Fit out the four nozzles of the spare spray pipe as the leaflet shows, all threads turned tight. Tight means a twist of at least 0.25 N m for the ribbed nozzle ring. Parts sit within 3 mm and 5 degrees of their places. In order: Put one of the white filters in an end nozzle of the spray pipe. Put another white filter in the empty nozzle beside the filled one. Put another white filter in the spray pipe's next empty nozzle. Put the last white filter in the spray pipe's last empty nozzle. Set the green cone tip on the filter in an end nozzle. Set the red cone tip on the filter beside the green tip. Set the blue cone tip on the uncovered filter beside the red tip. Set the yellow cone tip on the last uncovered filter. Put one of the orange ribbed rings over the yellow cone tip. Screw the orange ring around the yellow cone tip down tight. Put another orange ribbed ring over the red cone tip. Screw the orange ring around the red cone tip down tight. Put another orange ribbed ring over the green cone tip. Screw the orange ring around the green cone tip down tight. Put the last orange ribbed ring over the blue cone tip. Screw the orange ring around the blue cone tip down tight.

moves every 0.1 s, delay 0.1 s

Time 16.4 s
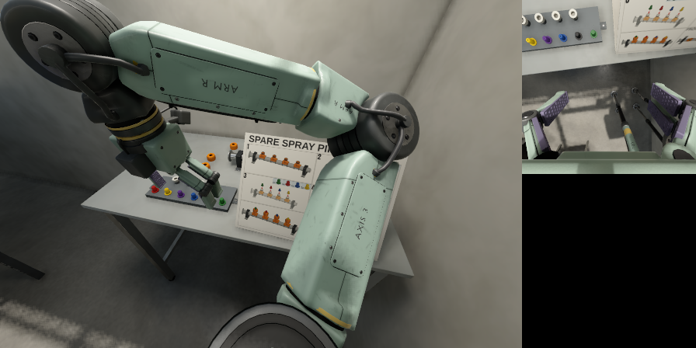C540 R464566307509598515594496465120e543534307

hold
R500497500
R500490500e500491500
R500483500e500483500
R500481500e500479501
R500485500e500483501
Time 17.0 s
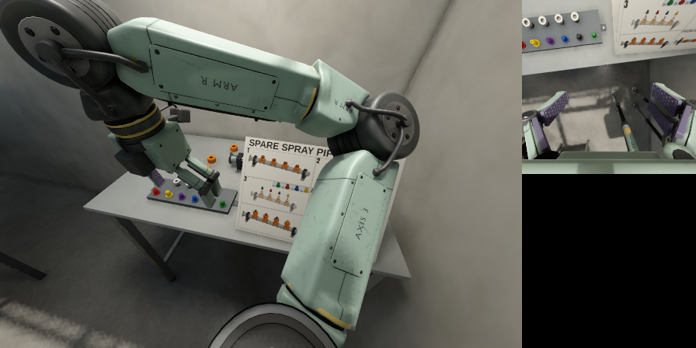C540 R464565307509598515594496465120e543535307

R500492500
hold
hold
hold
hold
B500501500
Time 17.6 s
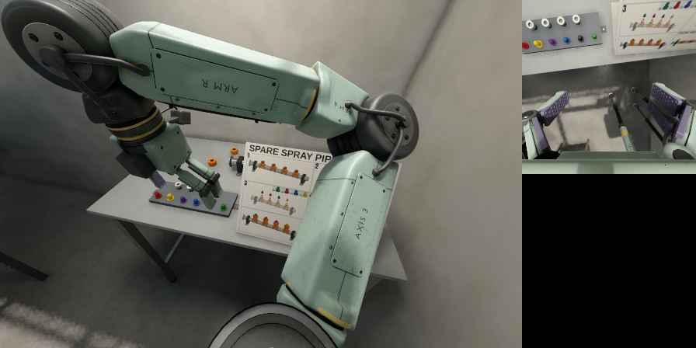C540 R464566307509598515594496465120e543535307

B498505500
B496512500
B493520500
B491527500
B490532500
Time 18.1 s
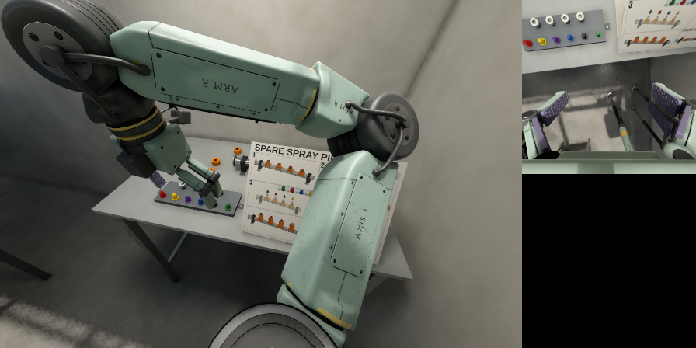C540 R464566307509599515594496465120e544535308

B488536500
B487540500
B486542500
B486542500
B486542500
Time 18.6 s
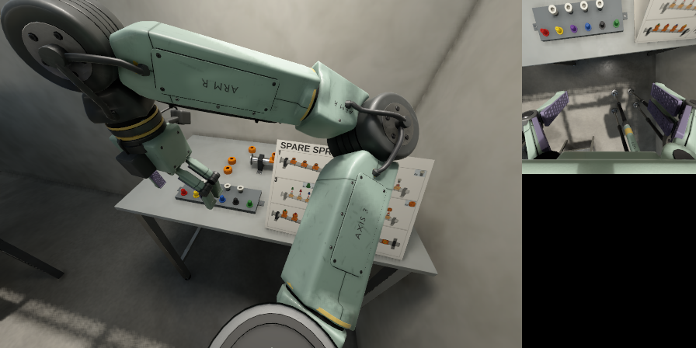C540 R464566307509598515594496465120e545535308

B487541500
B488538500
B489534500
B490529500
B492524500
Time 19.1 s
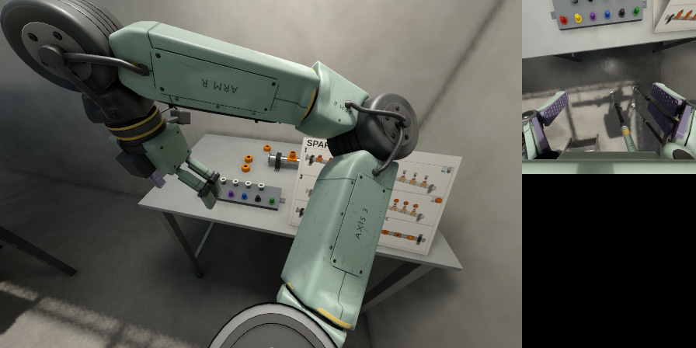C540 R464566307510598515594496465120e545534308

B494518500
B497511500
hold
hold
hold
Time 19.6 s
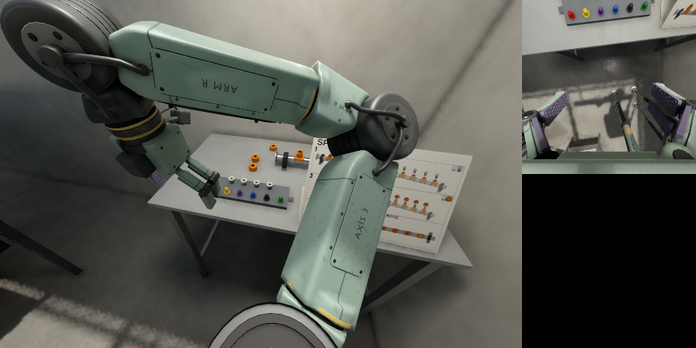C540 R464566307510598515594496465120e543534307

hold
hold
R503491502503499502460
R507482503506497505460
R511472505510496507460
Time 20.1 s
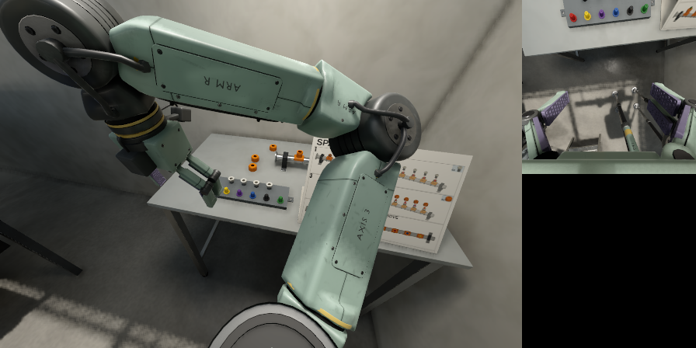C540 R464564307507598517594499466117e544534307

R514467507512495509460
R517462508514495510460e528500479
R519461509515494511460e534497469
R520459509515494511460e534499468
R521459510515494511460e532505470
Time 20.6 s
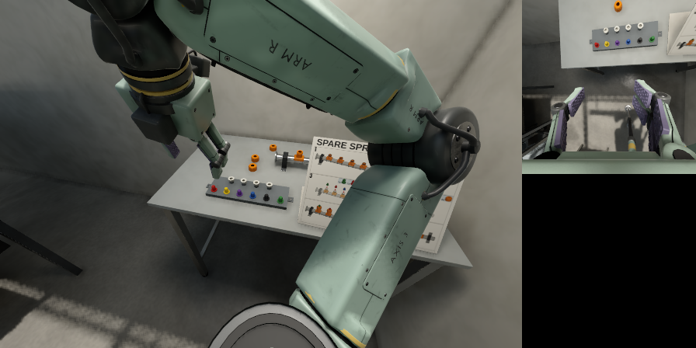C540 R473546311488591539595522478074e556535298

R522460511515494511468e531509471
R524461511516494511500e532511467
R525460511516494511500e529517475
R526462511516493511500
R526463512516493512500
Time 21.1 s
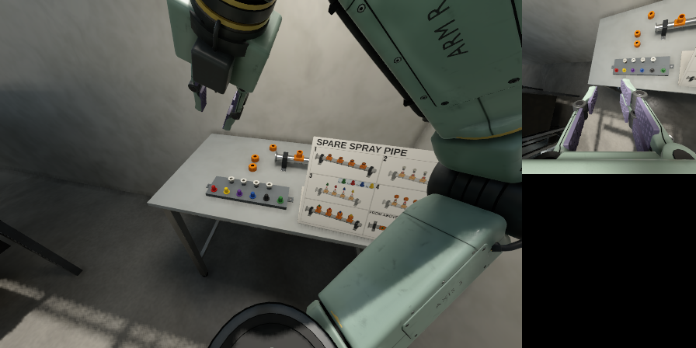C540 R485525317466573560590544497038e571539283

R527465513515494512500e520526487
R529466512515494511500e519525486
R530466512515494511500
R531467513516494512500
R532469514516494512500
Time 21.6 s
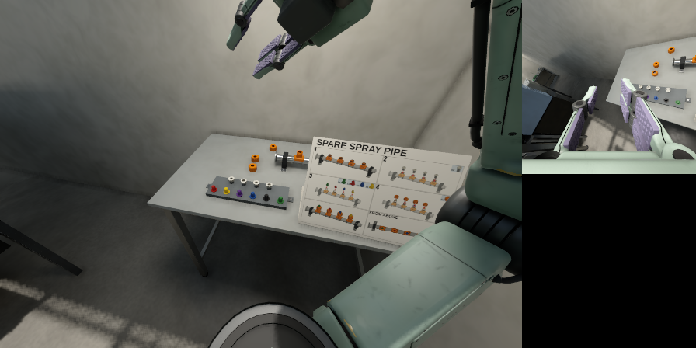C540 R500507323446546571578559521038e580553279

R534470514516494511500
R534470514515494511500
R535472514515494512500
R536473514516494512500e495530518
R538474515516494512500e493529519
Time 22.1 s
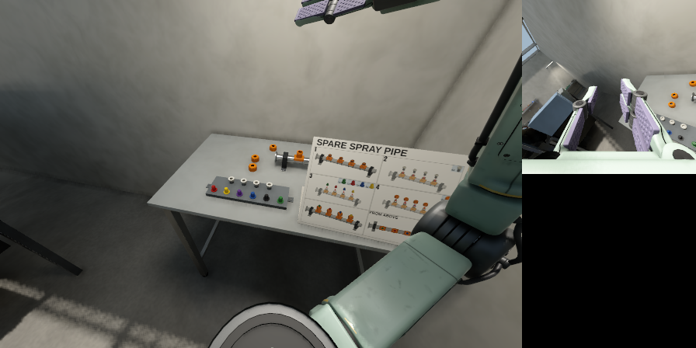C540 R517491329432513572562564546038e583569283

R537476515515494512500
R539478515516494512500
R538479514516494511500
R540480515516494512500
R541482516515494512500
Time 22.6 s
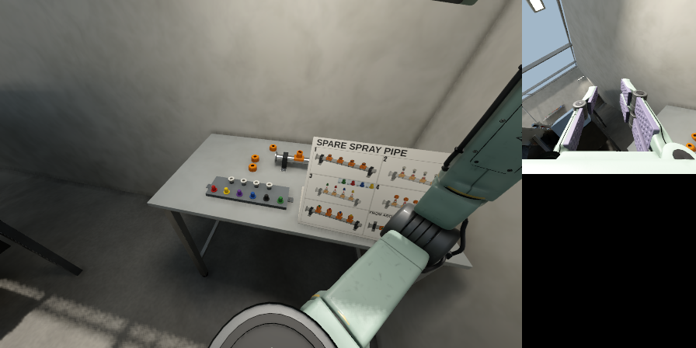C540 R537480337425480563543558569038e578581292

R542484516515494512500
R542484515516493512500e482506522
R542486515516494512500
R542489516515494512500
R544489516516494512500
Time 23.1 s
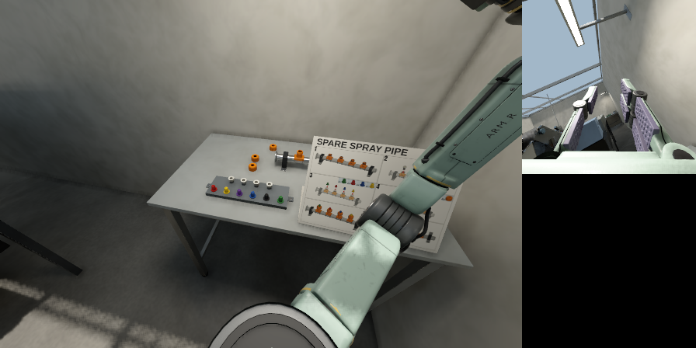C540 R559471345426450545523543587038e571585302

R543491515516494512500
R543493515515494512500
R543494515515494512500
R538495513513495510500
R529497510510496508500
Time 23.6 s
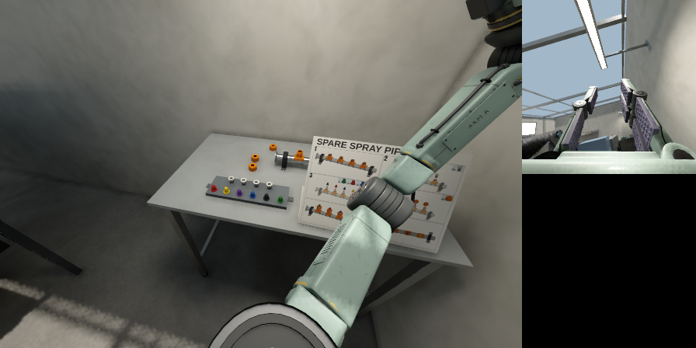C540 R581468353435426519506520598038e565577308

R515498505506498504500
hold
hold
R500500499
hold
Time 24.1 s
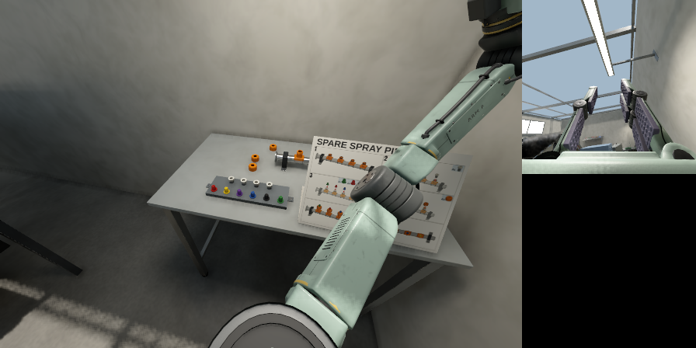C540 R587467355438422512503513599038e565569307

hold
hold
R498498498501499501500
R495496496503497502500
R492493493506495503500
R489491489508494503500
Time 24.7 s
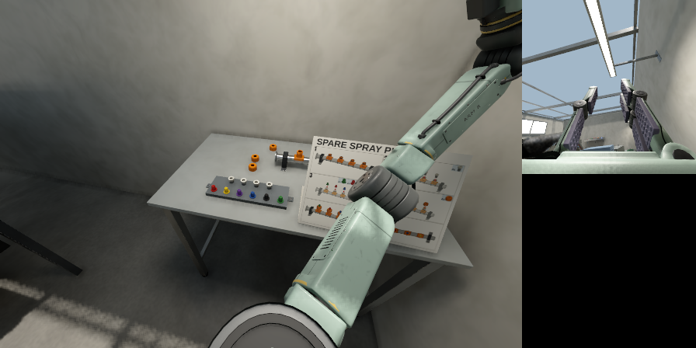C540 R586466353439421509500511599038e564570308

R487489484510492504500
R486488480512490506500
R485489477515488508500
R485490474517486509500e474504518
R488493471518484510500e472503518
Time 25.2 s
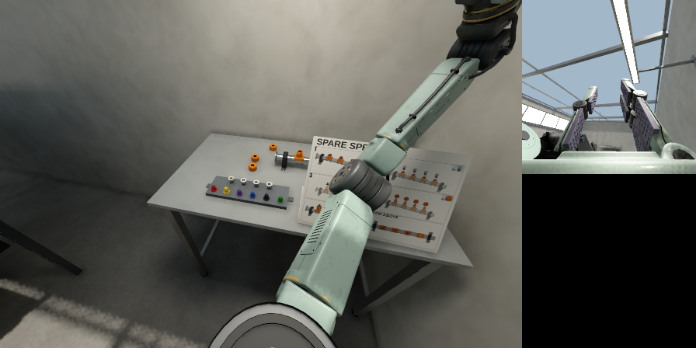C540 R579461344449416482483489598038e555571315

R491496468519482512500e468505519
R495502467520480514500e463506520
R499508469520478515500e458507519
R505515470520475517500e454504520
R510521474520473518500e451506517
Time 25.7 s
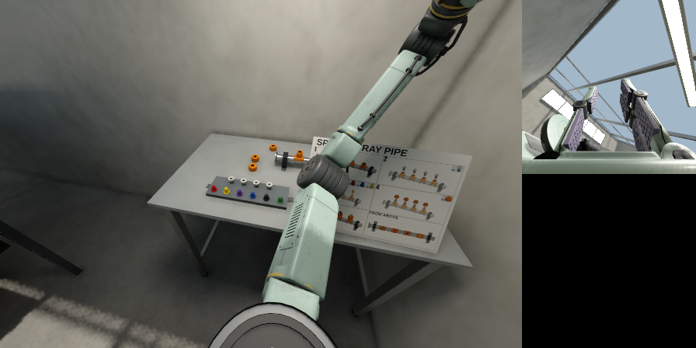C540 R576461328481421442460452578038e538574325

R514530480521471520500e446504515
R517538488520470521500e442504512
R517546498519469521500e440507508
R517553507519467521500e438507504
R514558518518466521500e437505500
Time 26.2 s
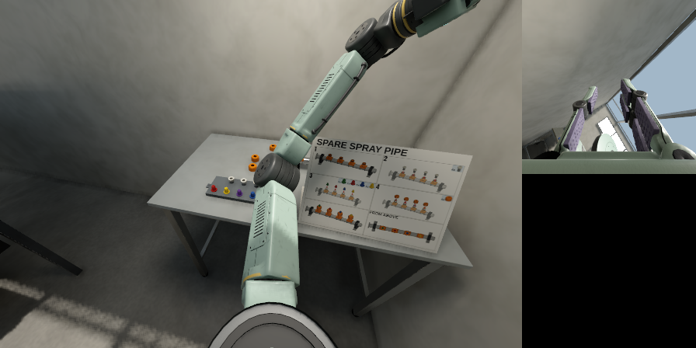C540 R583479321541448425454417532038e511577332

R509563528518464521500e433506495
R501565536517464519500e436508491
R493567543517464519500
R483566548516464518500e435506481
R474562551516465517500e439507477
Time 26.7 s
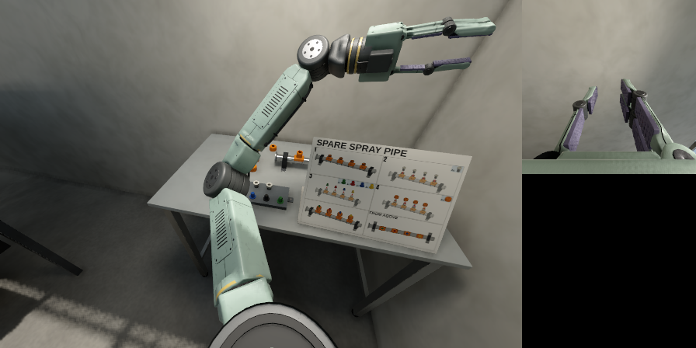C540 R585512338591491459482403483038e479581329

R466559551516466516500
R458555549516468515500
R451549544516470514500
R445545540516470513500
R442539534516472512500
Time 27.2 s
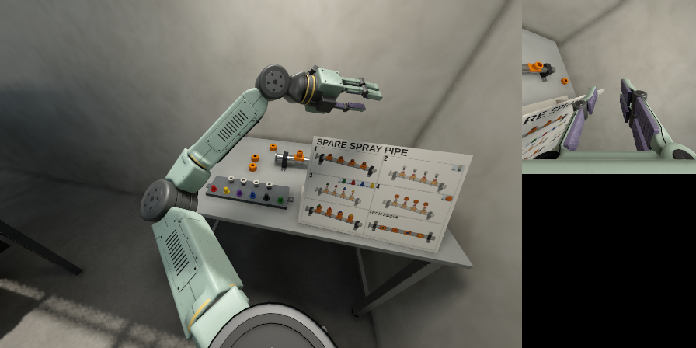C540 R564540362597519517524413458038e448582313

R441534527516475511500
R442529521515477511500
R445524514514480510500
R448519508514482509500
R451515503514483509500
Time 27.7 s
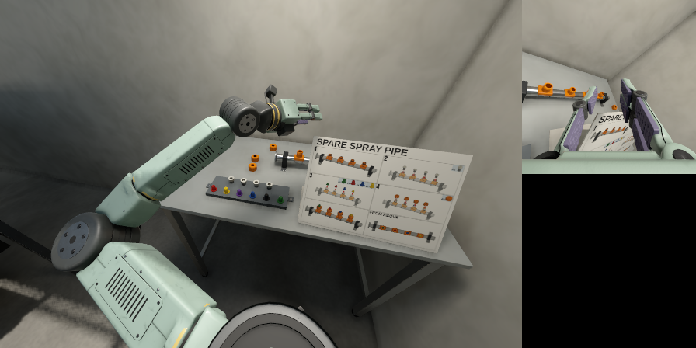C540 R535556374576524560557432454038e426579288

R455512499513485509500
R461510496512487508500
R465508494511489507500e496549484
R471506492510491506500e498545486
R474505492509492505500e497524480
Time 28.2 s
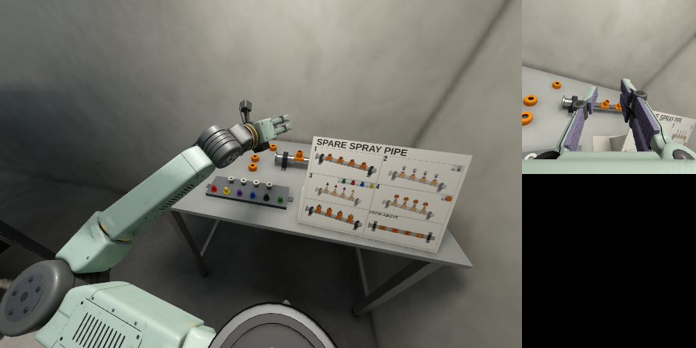C540 R514561372557516581576452456038e417587270

R480502491508493505500e493501474
R484502491506495504500e495502478
R487502493505496504500e497502483
R490502494504497503500e497503485
R494500495503498502500e498501490
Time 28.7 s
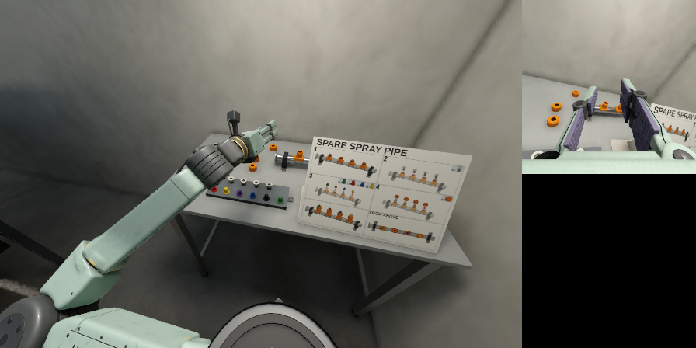C540 R505563368547510588584463459038e415594259

hold
R499500500
hold
hold
R502508502497500503500
R505518504495500506500
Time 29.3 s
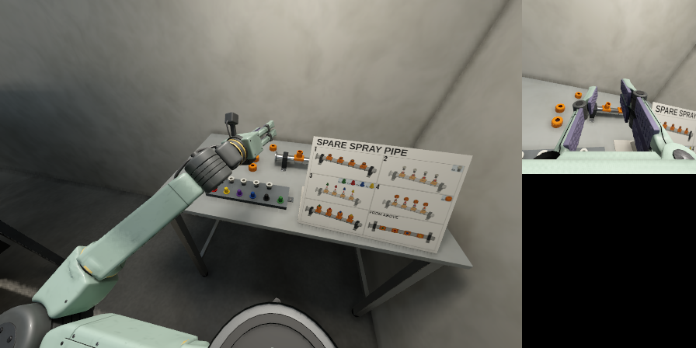C540 R503563367546509588584465460038e415594256

R507528506492500510500
R506535506490500513500e499475507
R505540505488500514500e499469508
R505545503487500515500e501470510
R505546503487500516500e503473515
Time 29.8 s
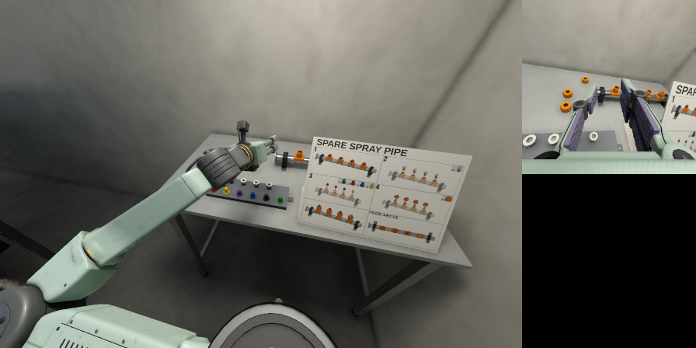C540 R506577370543529586590475464038e415584260

R504545503487500516500e506475520
R503546503487499516500e508474523
R502544502488499515500
R502538501489500513500
R501529501491500510500
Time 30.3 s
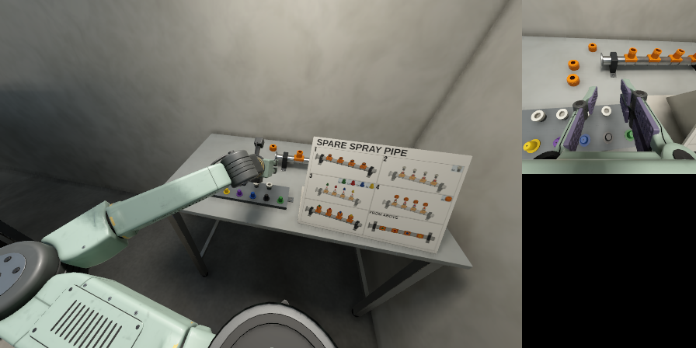C540 R508601371530557576595493468038e418572270

R500516501495500506500
R500506500498500503500
hold
hold
hold
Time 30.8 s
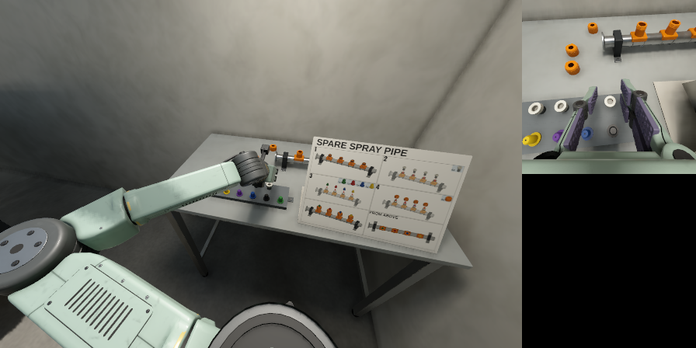C540 R508609371524566571595500468038e420568275

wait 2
R502516502
R504531505
R504534504e502520509
R501525501e500514503
R500517499
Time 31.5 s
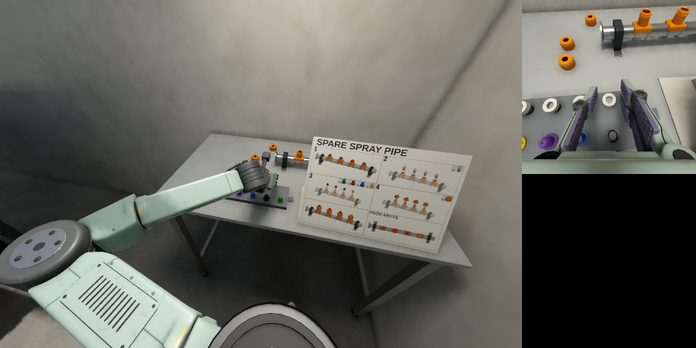C540 R509618373524566571595500468038e421574277

R500511500
R500506500
hold
hold
R500500500500500500482
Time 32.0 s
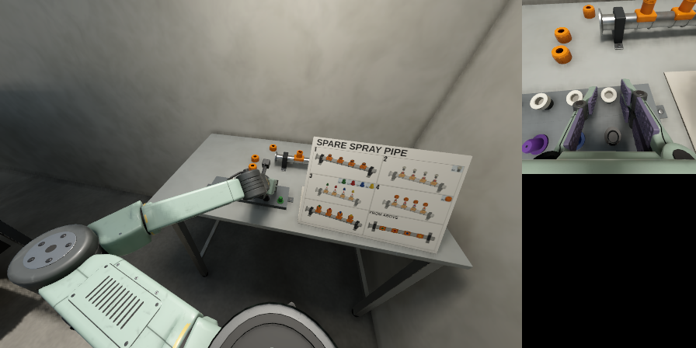C540 R509624373524566571595500468038e420578278

hold
hold
hold
hold
hold
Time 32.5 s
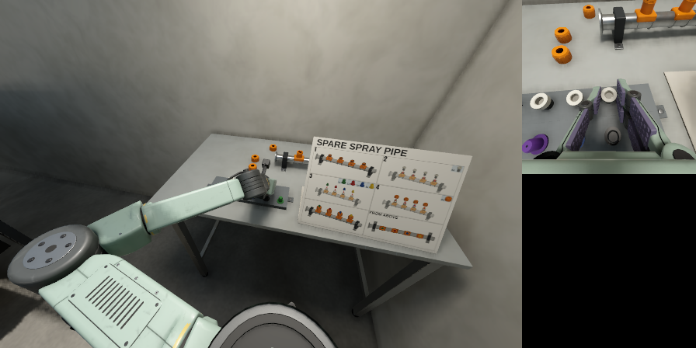C540 R509624373524566571595500468025e420578278

R500500500500500500492
hold
hold
hold
hold
R500489500
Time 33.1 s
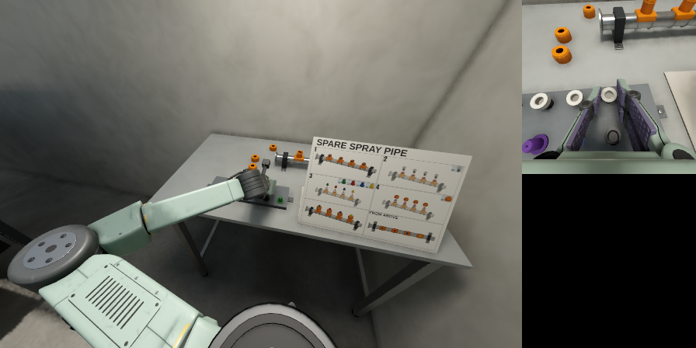C540 R509624373524566571595500468024e420578278

R500478500
R502467502500502500500
R505461506500503500500e504472501
R512458514500505500500e509471510
R519461521500507500500e514476519
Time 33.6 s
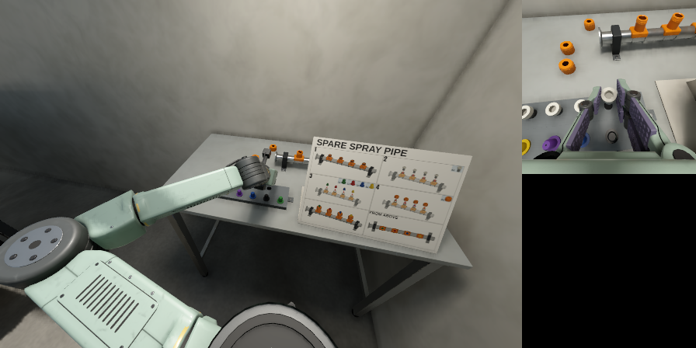C540 R510611374525566570594500466024e421570278

R525468529500508500500
R529475533500508500500
R533480537501508500500
R533485538501508499500
R534490539501508499500
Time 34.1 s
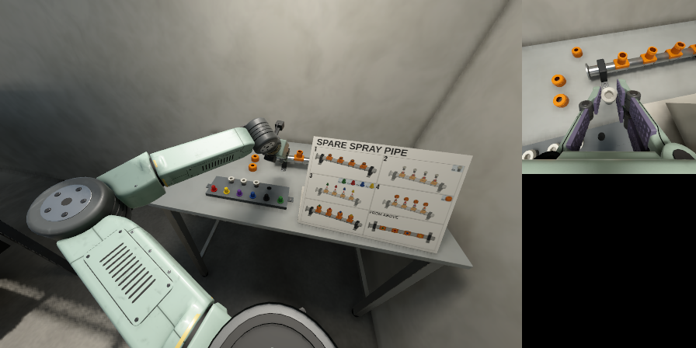C540 R523596388534567566589500454024e431561292

R533495539501507500500
R534497539501507500500
R534499539500507500500
R528500533500506500500
R522500526501505500500
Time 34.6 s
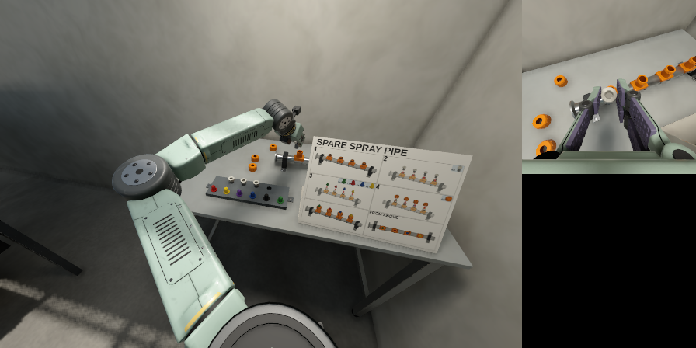C540 R541592408543567561582500442024e448563311

R512501514
R504501505
hold
hold
hold
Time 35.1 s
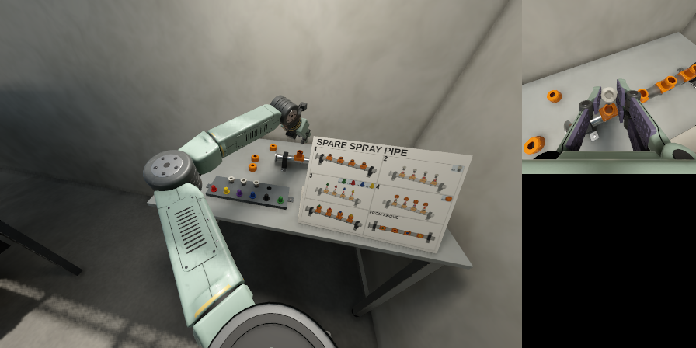C540 R547592415546566559579500439024e455565316

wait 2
R497511496
R495522493
R496525495
R498519498
R500515500
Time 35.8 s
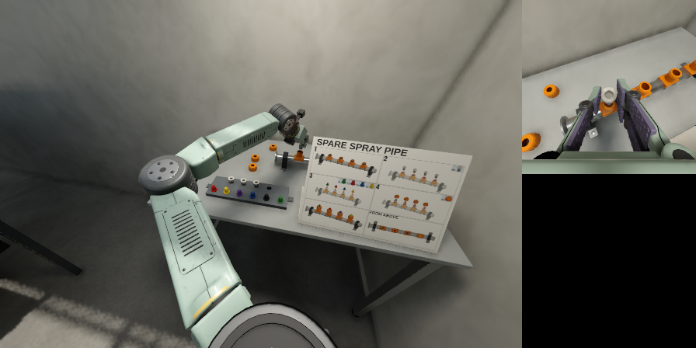C540 R546600413546566559579500439024e452569315

R500514500
R500514500
R500512500
R500509500
R500506500
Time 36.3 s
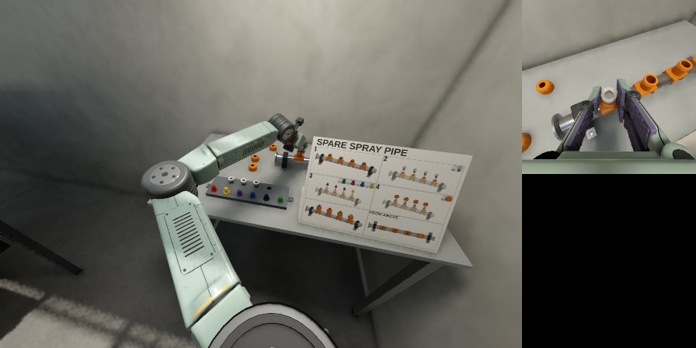C540 R545606413546566559579500439024e451572315

R500503500
hold
hold
R499501500500500500511
hold
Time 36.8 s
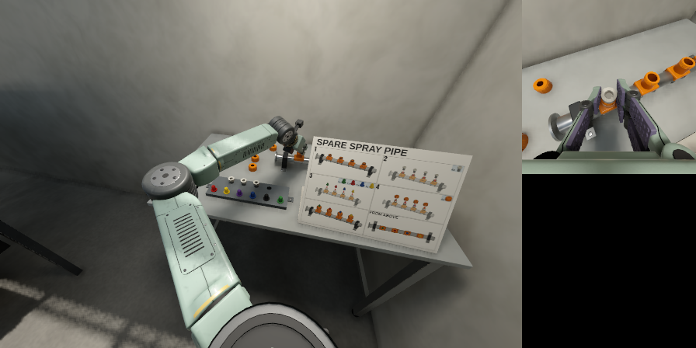C540 R546608413546566559579500439025e451572315

hold
hold
R500494500
R500483500
R492479493500499500500
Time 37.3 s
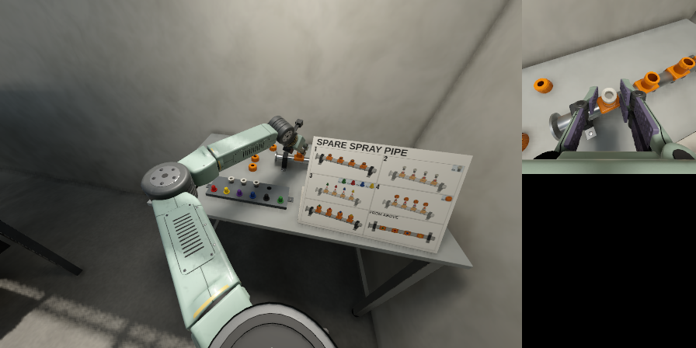C540 R545606413546566559579500439036e451572315

R478485482500496500500
R464496473500494500503
R458503468500493500500
R456507466500493500500
R455509465500493500500
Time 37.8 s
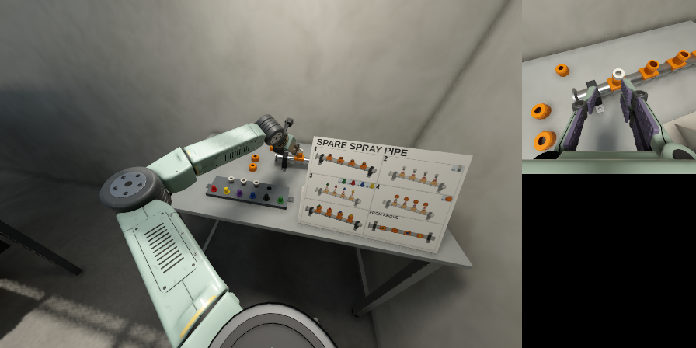C540 R531602402541566563584500446039e440568305

R456511466499493500500
R456512466499492500500e471501456
R455513465499492500500e472501452
R456514466500493500500
R460514469500493500500
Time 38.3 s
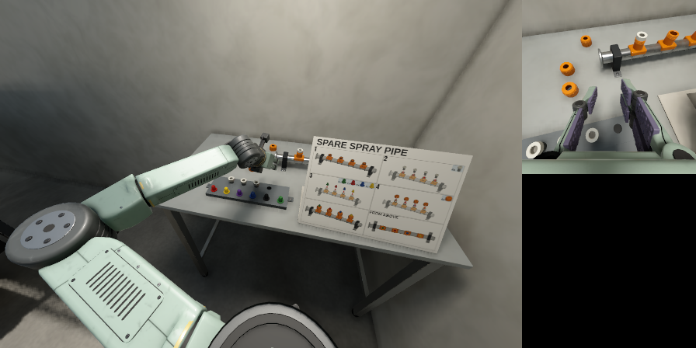C540 R508608384532566568591500458039e424569283

R467513475499494500500
R477509483499496500500
R490505493
R498502498
hold
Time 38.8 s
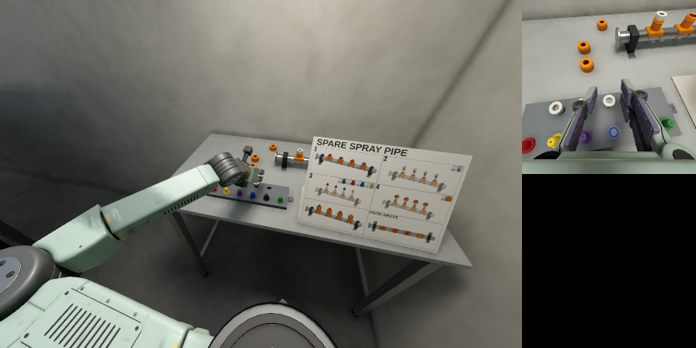C540 R495612375527566570593500464039e417572266

hold
hold
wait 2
R501512502
R501523504
R501525503
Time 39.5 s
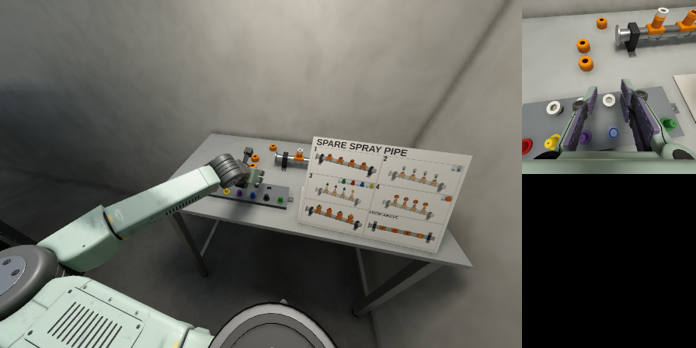C540 R496617376527566570593500464039e417575267

R500519501
R500513499
R500509500
hold
hold
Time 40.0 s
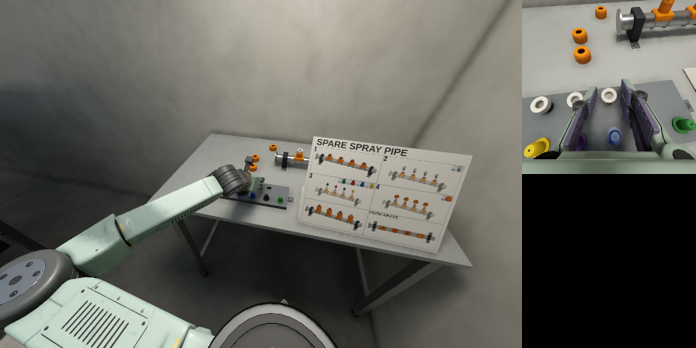C540 R496623376527566570593500464039e417580268

hold
R500500500500500500481
hold
hold
hold
hold
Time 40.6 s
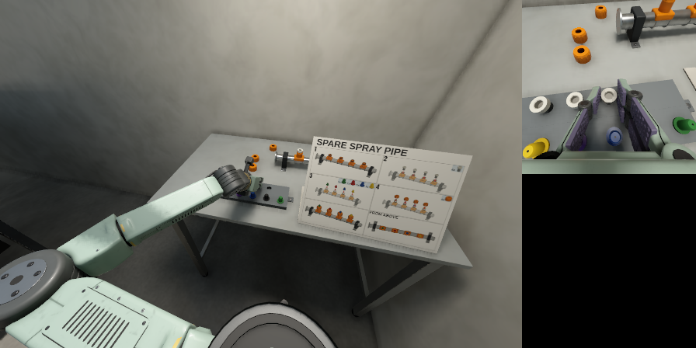C540 R496623376527566570593500464025e417580268

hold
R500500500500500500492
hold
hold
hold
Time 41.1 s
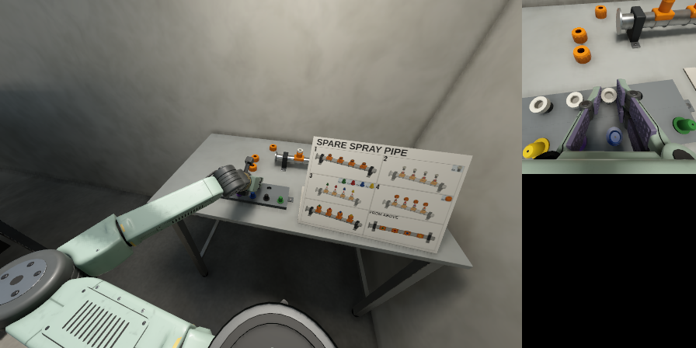C540 R496623376527566570593500464024e417580268

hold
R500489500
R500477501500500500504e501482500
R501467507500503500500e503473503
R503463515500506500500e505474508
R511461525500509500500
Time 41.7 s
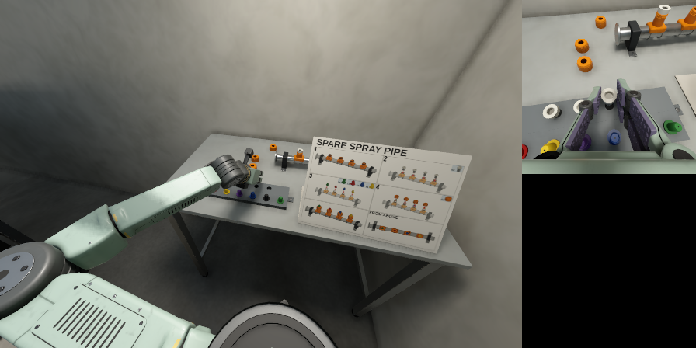C540 R496614378529566570592500462025e417574268

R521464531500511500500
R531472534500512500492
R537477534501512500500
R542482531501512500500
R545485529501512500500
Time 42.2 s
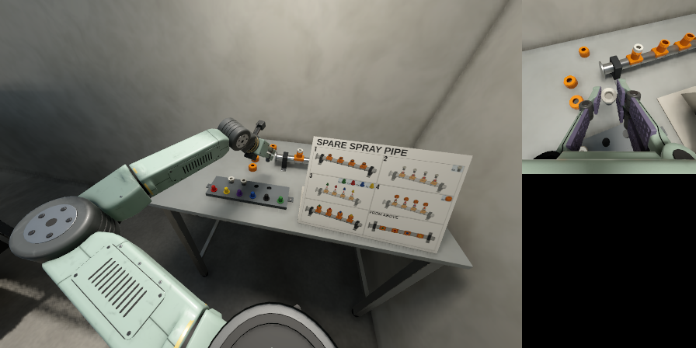C540 R510598394542566562583500444024e425567284

R547489526501511500500
R549492524500511500500
R550494521500512499500
R550495519501512499500
R552497516501512500500
